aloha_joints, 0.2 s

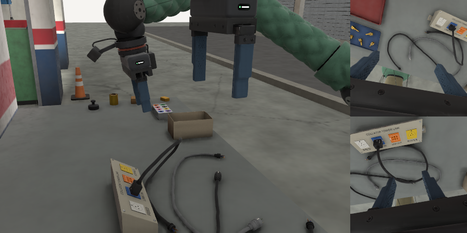R joints -43 139 45 93 129 -87 39, 779 -317 236, -17 1 -99, -8 -100 0, 52. L joints 120 22 -94 89 117 -97 68, 746 -41 343, 0 0 -100, 0 -100 0, 110. Torso joints 494. Camera 994 369 445, -38 -87 -32, -92 40 1
[2.094, 0.380, -1.646, 1.559, 2.048, -1.694, 1.191, 1.00, -0.751, 2.424, 0.789, 1.630, 2.251, -1.521, 0.686, 0.47, 0.494]

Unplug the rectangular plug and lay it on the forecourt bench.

[2.095, 0.380, -1.645, 1.559, 2.049, -1.695, 1.191, 1.00, -0.850, 2.491, 0.838, 1.549, 2.264, -1.518, 0.709, 0.40, 0.493]
